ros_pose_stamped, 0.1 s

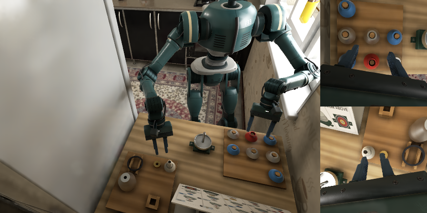R 589 -402 122, 45 6 -89, 11 -99 -1, 30. L 534 36 117, 42 -22 -88, -48 -87 -1, 70. Base. Camera 987 -394 820, -68 0 -73, 6 100 -6
right_pose: {position: {x: 0.5893, y: -0.4019, z: 0.1224}, orientation: {x: -0.971, y: -0.054, z: -0.231, w: 0.019}}
right_gripper: {position: 0.0297}
left_pose: {position: {x: 0.5336, y: 0.0360, z: 0.1170}, orientation: {x: 0.938, y: -0.244, z: 0.240, w: 0.056}}
left_gripper: {position: 0.0700}
base: {forward: 0.0000, left: 0.0000, turn_left: 0.000}

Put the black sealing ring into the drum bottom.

right_pose: {position: {x: 0.5903, y: -0.4310, z: 0.1174}, orientation: {x: -0.973, y: 0.023, z: -0.232, w: 0.001}}
left_pose: {position: {x: 0.5335, y: 0.0359, z: 0.1170}, orientation: {x: 0.938, y: -0.244, z: 0.240, w: 0.056}}
